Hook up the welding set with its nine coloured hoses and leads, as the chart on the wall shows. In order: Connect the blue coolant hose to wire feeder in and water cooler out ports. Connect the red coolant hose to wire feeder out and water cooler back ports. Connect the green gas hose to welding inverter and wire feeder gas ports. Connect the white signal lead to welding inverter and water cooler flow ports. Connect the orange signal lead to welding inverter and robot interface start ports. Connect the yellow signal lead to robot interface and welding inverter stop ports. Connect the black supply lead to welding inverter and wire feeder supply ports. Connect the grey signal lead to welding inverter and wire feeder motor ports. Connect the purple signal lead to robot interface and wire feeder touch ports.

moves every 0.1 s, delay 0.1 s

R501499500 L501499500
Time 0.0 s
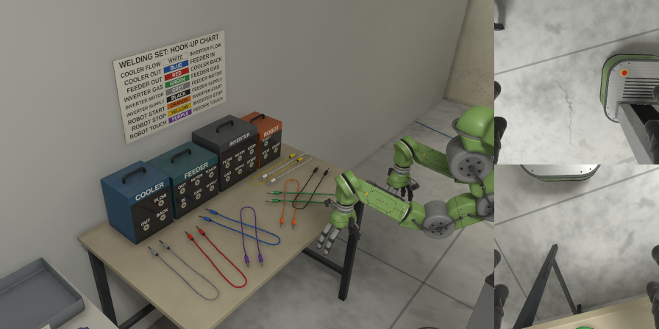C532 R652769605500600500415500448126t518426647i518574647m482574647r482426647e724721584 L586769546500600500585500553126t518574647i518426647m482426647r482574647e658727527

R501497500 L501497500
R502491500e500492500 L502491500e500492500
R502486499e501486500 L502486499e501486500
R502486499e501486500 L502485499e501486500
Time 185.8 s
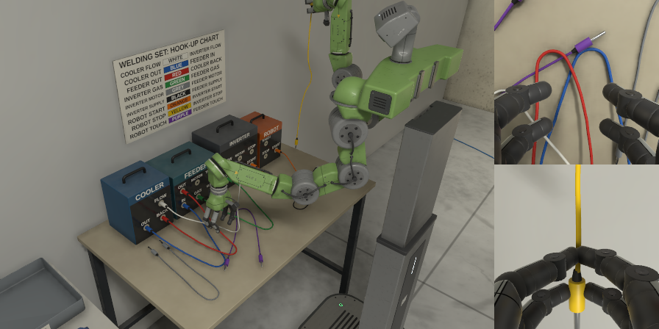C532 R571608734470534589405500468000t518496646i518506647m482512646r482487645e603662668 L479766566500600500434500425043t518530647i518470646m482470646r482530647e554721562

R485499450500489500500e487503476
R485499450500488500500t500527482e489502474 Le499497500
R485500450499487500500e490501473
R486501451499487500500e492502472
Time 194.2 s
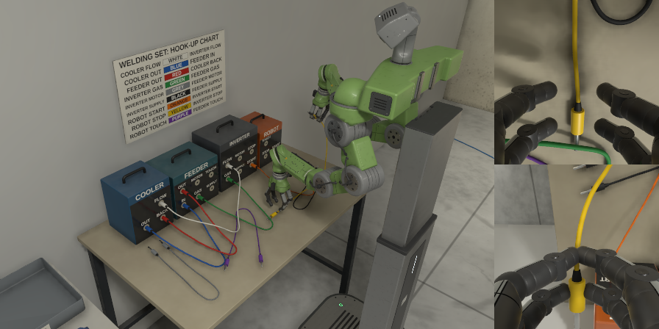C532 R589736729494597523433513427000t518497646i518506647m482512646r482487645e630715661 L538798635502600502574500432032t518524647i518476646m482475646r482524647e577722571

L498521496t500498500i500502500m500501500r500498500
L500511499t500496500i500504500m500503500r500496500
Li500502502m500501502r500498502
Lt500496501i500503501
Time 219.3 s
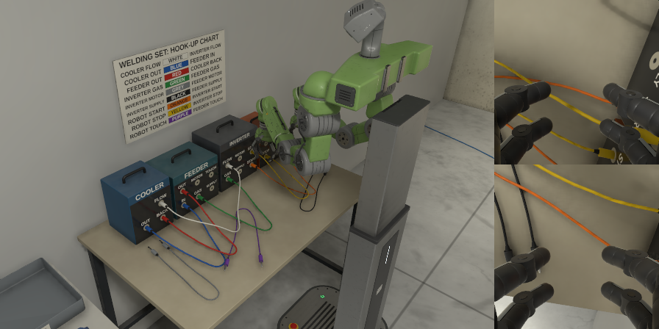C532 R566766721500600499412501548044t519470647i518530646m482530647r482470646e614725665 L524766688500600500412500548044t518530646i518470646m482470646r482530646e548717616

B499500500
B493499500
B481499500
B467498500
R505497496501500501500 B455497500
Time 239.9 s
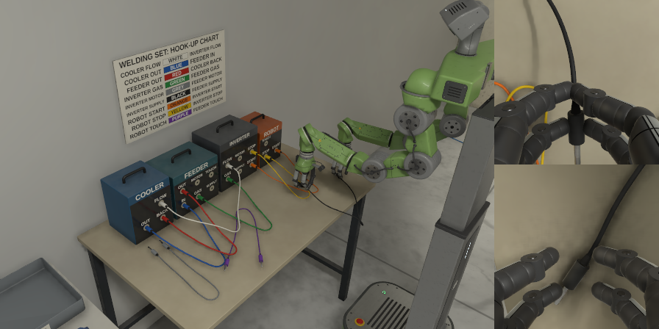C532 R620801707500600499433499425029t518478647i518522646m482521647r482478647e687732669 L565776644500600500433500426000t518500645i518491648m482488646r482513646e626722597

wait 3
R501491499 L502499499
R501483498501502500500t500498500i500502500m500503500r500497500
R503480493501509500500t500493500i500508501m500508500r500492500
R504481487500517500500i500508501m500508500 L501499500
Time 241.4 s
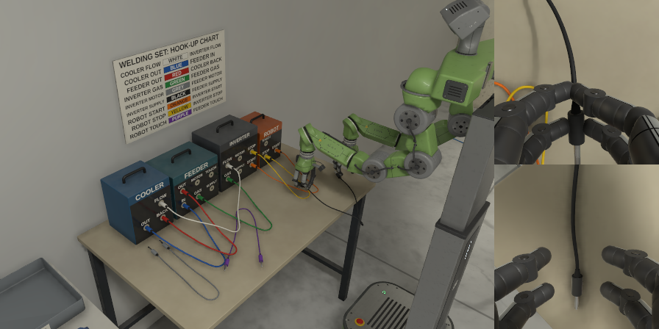C532 R622790695500600501405500469043t518471647i518530647m482530647r482471647e693731664 L566776644500600500433501426000t518500645i518491648m482488646r482513646e626721597

hold
hold
R502499499
hold
hold
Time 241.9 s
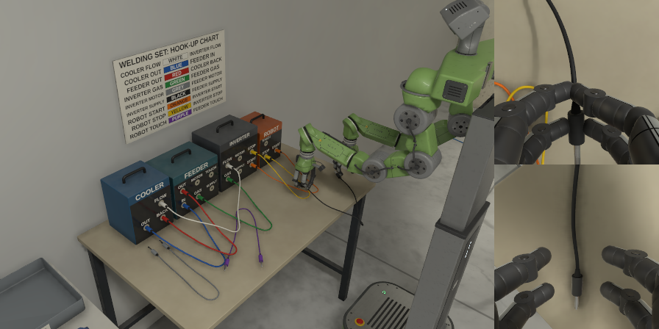C532 R622789695500600501405500469043t518471647i518530647m482530647r482471647e693731664 L566776644500600500433500426000t518500645i518491648m482488646r482513646e626721597

hold
R499505506499501500500t500506500i500495500m500494500r500506500
R496512512498502500500
R494518518498503499500t500506500i500495500
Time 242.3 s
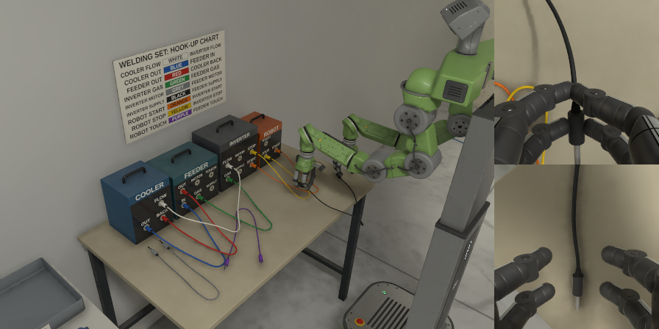C532 R622791697500600499405500469039t518473647i518528647m482527647r482473647e692731664 L566776644500600500433500426000t518500645i518491648m482488646r482513646e626721597

R493522521498503499500i500495500m500496500r500504500
R495522516498503500500t500506498i500493498m500492498r500508498
R498520509t500501500i500497500m500498500r500502500
R500517503
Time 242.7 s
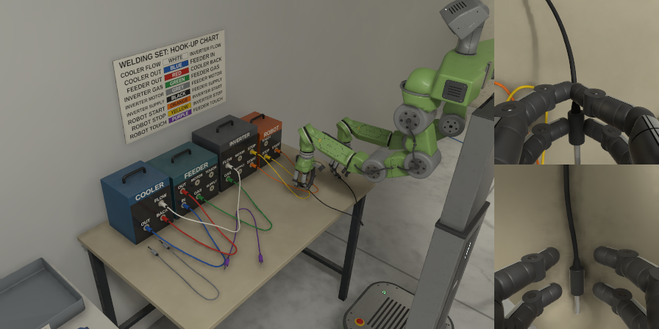C532 R619800704501600496404500473026t518480646i518521646m482520646r482480646e686732669 L565776644500600500433500426000t518500645i518491648m482488646r482513646e626721597

R501514500t500501501i500500501m500499501r500501501
R501508499t500505500i500496500m500495500r500504500
R502504499500500500500t500506500
Rt500506500i500495500m500495500r500505500
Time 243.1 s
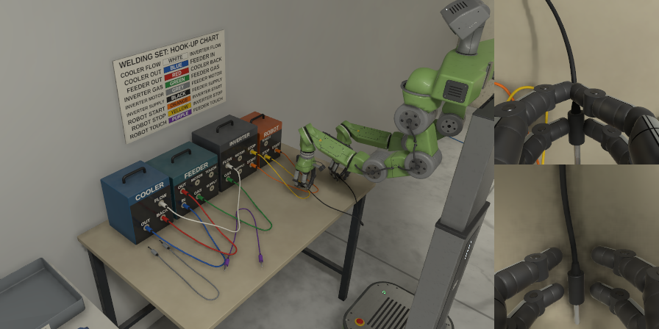C532 R619804705500600497404500474022t518482647i518520646m482519647r482481646e685733670 L566776644500600501433500426000t518500645i518491648m482488646r482513646e626721597

Rt500505500i500496500m500495500r500504500
Rt500506499i500496500r500504500
Rt500506499i500495500m500496500r500504500
Rt500505500m500496500
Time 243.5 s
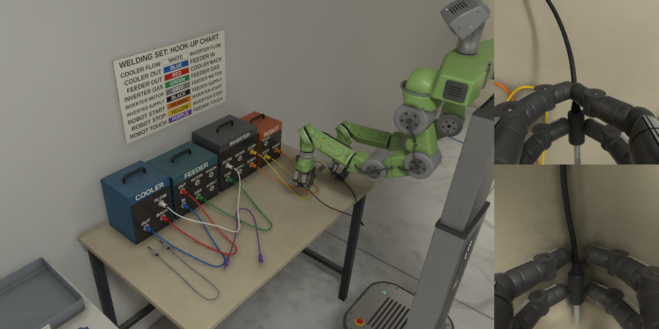C532 R618805705500600497404500474010t518489646i518515646m482514646r482484646e685733670 L566776644500600500433500426000t518500645i518491648m482488646r482513646e626721597

Rt500504500i500496500m500501500r500499500
Rt500504500i500495500
Rt500505500
Rt500505500i500495500
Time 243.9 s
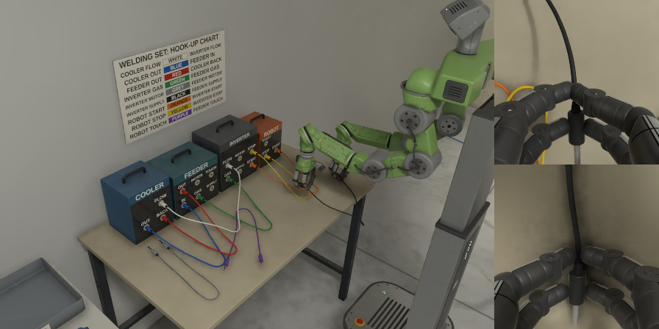C532 R619805705500600497404499474003t518493647i518511647m482515646r482485646e685733670 L566776644500600500433500426000t518500645i518491648m482488646r482513646e626721597

Rt500506500i500494500r500498501
Rt500506497i500491496m500494498r500505498
Rt500518490i500475487m500478490r500522491
Rt500528482i500462475m500465480r500536480
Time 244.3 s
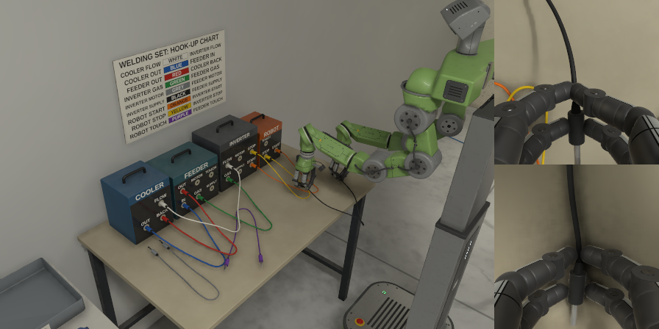C532 R619804705501600496404500474002t518494648i518511648m482514646r482485646e685733670 L566776644500600500433500426000t518500645i518491648m482488646r482513646e626721597

R502502498t500531480i500458471m500462476r500538477
R502493498501500500500
R502482498 L501497499
R501472500502500501500 L501486499
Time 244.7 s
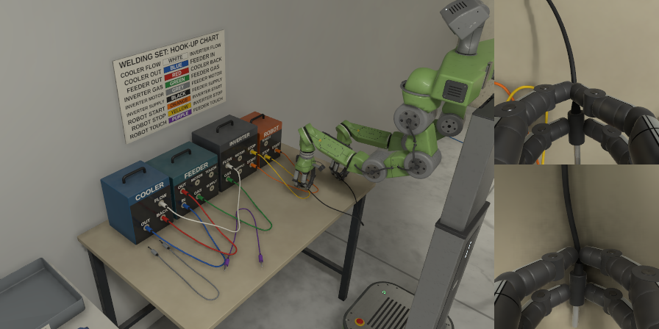C532 R619803705501600497404500474000t518494647i518510647m482513645r482487645e686733670 L566776644500600500433500426000t518500645i518491648m482488646r482513646e626721597

R502467501502499501500 L501474499
R505462503502497500500 L501462499
R507459506501495500500 L501455499
R509458509500494500500 L501459500
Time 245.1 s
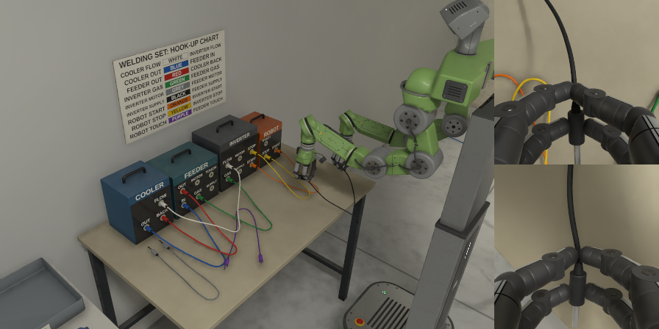C532 R620788706500600500404500471000t518494647i518510647m482513645r482487645e688731669 L565763644500600501433500426000t518500645i518491648m482488646r482513646e626717597

R511458512500492499500 L501470500
R515460515500490499500 L501484500
R518462518500487499500
R521465522500484499500
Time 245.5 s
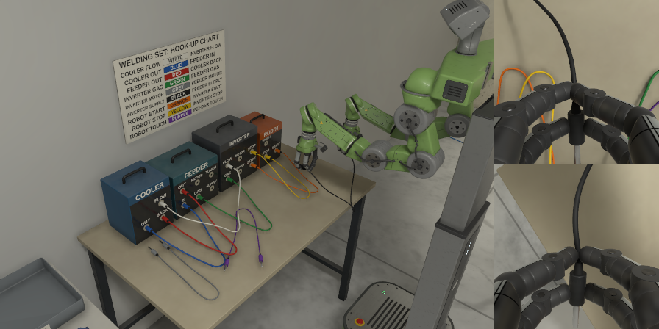C532 R625771712499600500409499458000t518494647i518510647m482513645r482487645e689725670 L566753644500600501433500426000t518500645i518491648m482488646r482513646e625710598

R524469524500482499500
R526473526500481499500
R527475527500481499500
R522481522500484499500
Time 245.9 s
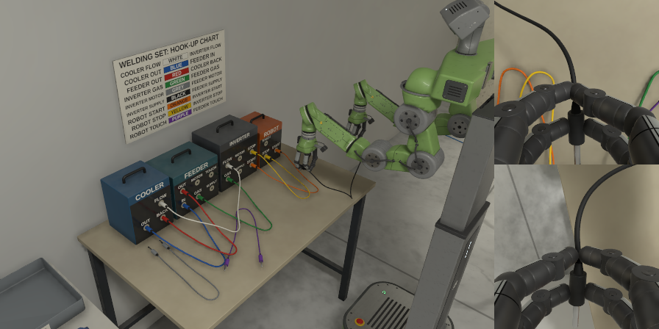C532 R635758722499600500423499436000t518494647i518510647m482513645r482487645e691717672 L566753644500600500433501426000t518500645i518491648m482488646r482513646e624710598

R516487515500489499500
R509493508500494499500
hold
hold
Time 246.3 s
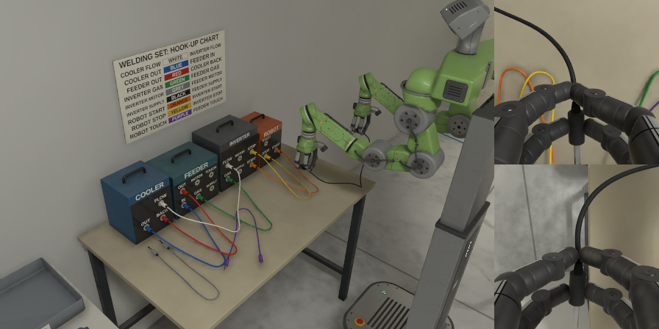C532 R641753728500600499433499426000t518495647i518510647m482513645r482487645e692711675 L566753644500600500433500426000t518500645i518491648m482488646r482513646e624710598

hold
hold
hold
hold
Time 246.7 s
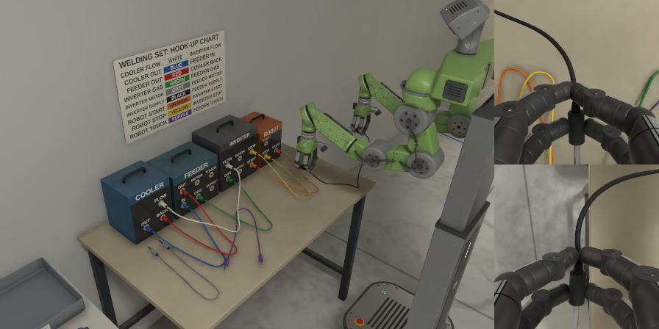C532 R641753728500600499433500426000t518495647i518510647m482513645r482487645e692711675 L566753644500600500433500426000t518500645i518491648m482488646r482513646e624710598

hold
hold
hold
hold
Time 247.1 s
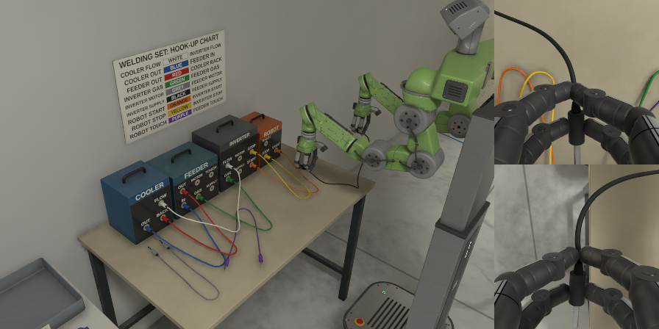C532 R641753728500600499433500426000t518495647i518510647m482513645r482487645e692711675 L566753644500600500433500426000t518500645i518491648m482488646r482513646e624710598

hold
hold
hold
hold
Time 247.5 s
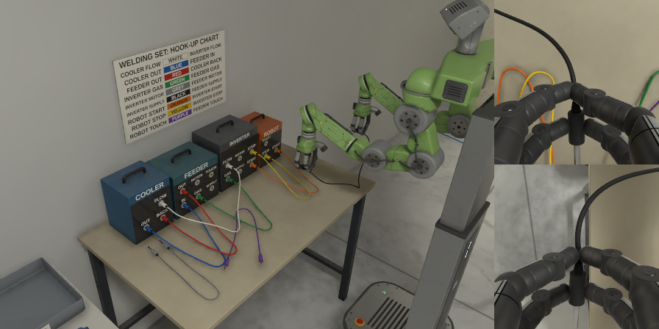C532 R641753728500600499433500426000t518495647i518510647m482513645r482487645e692711675 L566753644500600500433500426000t518500645i518491648m482488646r482513646e624710598

hold
hold
hold
hold
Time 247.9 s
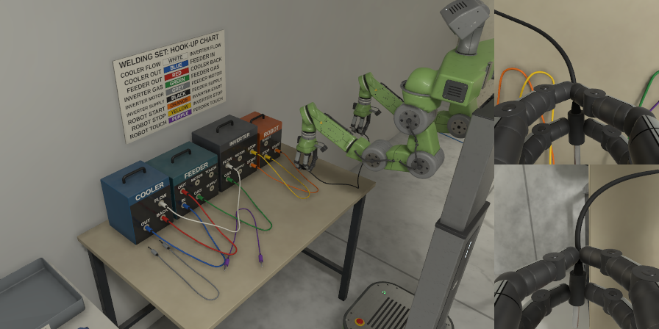C532 R641753728500600499433500426000t518495647i518510647m482513645r482487645e692711675 L566753644500600500433500426000t518500645i518491648m482488646r482513646e624710598

hold
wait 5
B500502500
B500509500
B500520500
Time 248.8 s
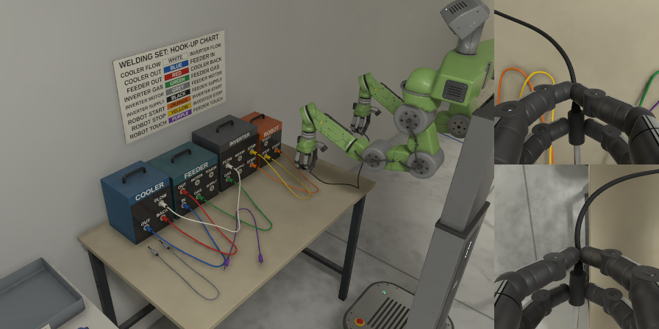C532 R641753728500600499433499426000t518496647i518510647m482513645r482488645e692711674 L566753644500600500433500426000t518500645i518491648m482488646r482513646e624710598

R499498497501500500500 B500532500
B500542500
R496498494 B500550500
Rt500528481 B500556501
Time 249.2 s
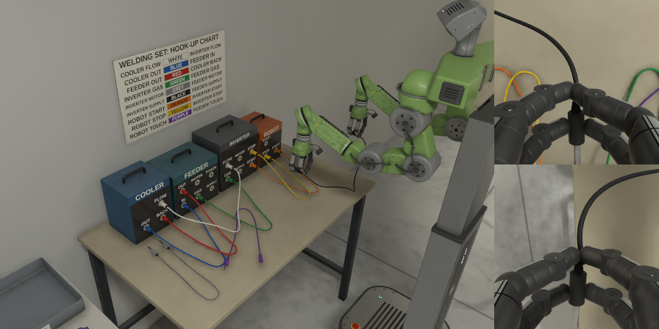C532 R634753719500600499433499426000t518496647i518510647m482513645r482488645e684711665 L558753636500600500433500426000t518500645i518491648m482488646r482513646e616710588

B500558501
B500556500
B500552500
B500547500
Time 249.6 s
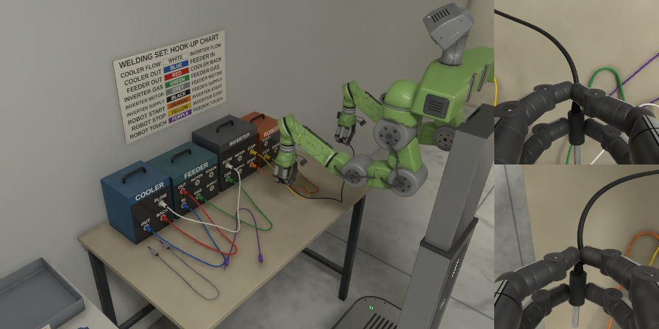C532 R616753700500600500433500426000t518496646i518510647m482513645r482488645e668711647 L540753616500600501433501426000t518500645i518491648m482488646r482513646e600710570

B500539500
B500528500
B500516500
B501506500
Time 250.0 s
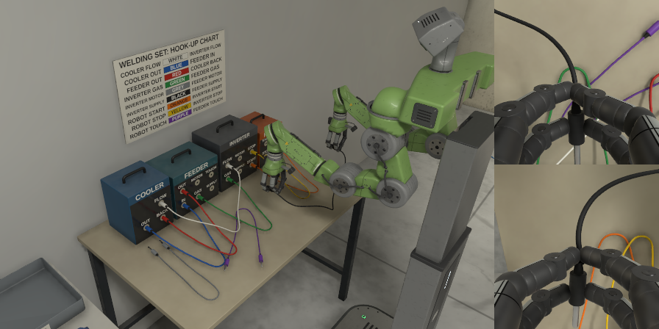C532 R604753687500600500433500426000t518497646i518510647m482513645r482488645e656711634 L529753603501600501433501426000t518500645i518491648m482488646r482513646e588710557

B507501500
B517501500
B528502500
B536503500
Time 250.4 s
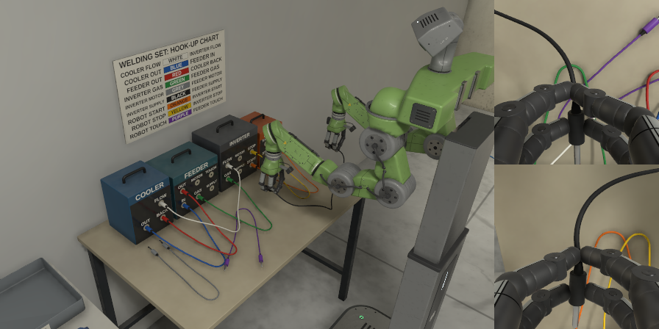C532 R603752688500600500433500426000t519497646i518510647m482513645r482488645e653711635 L527752604500600501433500426000t518500645i518491648m482488646r482513646e585710558

B543504499
B548505499
B552505499
Rt500527482 B552505500
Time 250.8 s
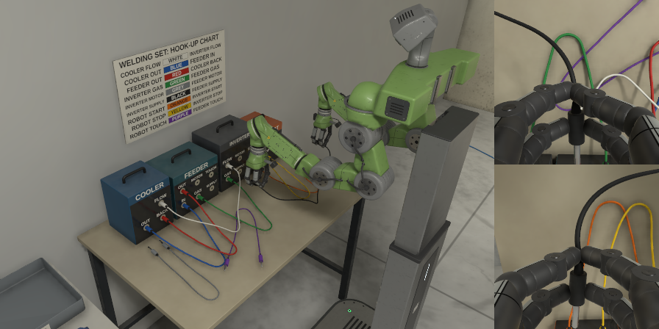C532 R587753699500600500433500426000t519497646i518510647m482513645r482488645e638711646 L511753615500600501433501426000t518500645i518491648m482488646r482513646e570710569

Rt500526483 B550504499
B547504499
B541504499
B534503500
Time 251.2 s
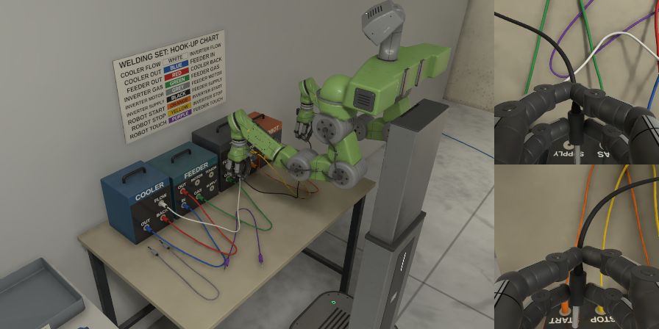C532 R570753713500600500433500426000t519499645i518510647m482513645r482487645e621711658 L494753629500600500433500426000t518500645i518491648m482488646r482513646e553710582

B526502500
B516502500
hold
hold
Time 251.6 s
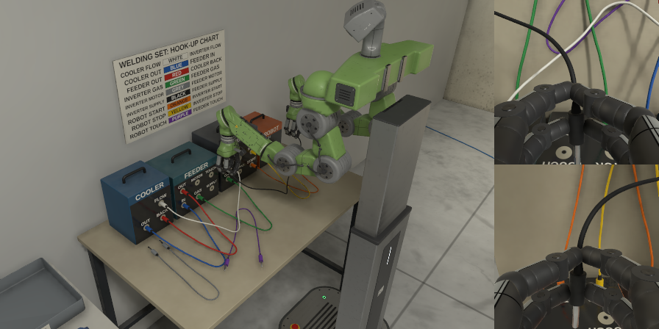C532 R560753720500600500433500426000t519499645i518510647m482513645r482487645e612711665 L484753636501600500433501426000t518500645i518491648m482488646r482513646e544710589

hold
hold
hold
hold
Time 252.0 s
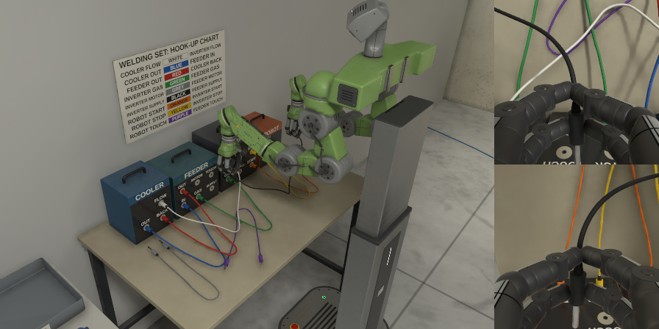C532 R561752718500600500433500426000t519499645i518510647m482513645r482487645e612711665 L485753635500600501433500426000t518500645i518491648m482488646r482513646e544710589

hold
hold
hold
hold
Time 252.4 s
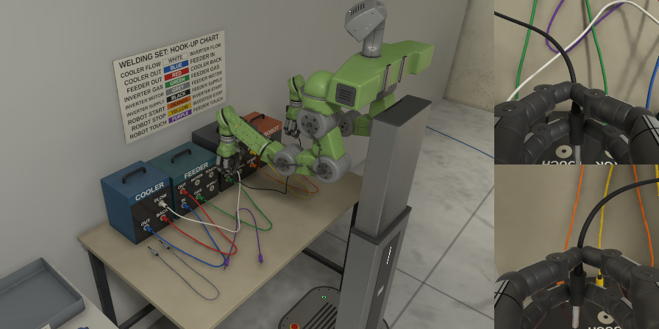C532 R560753719500600499433500426000t519499645i518510647m482513645r482487645e611711666 L484753636500600500433500426000t518500645i518491648m482488646r482513646e543710589

hold
hold
hold
hold
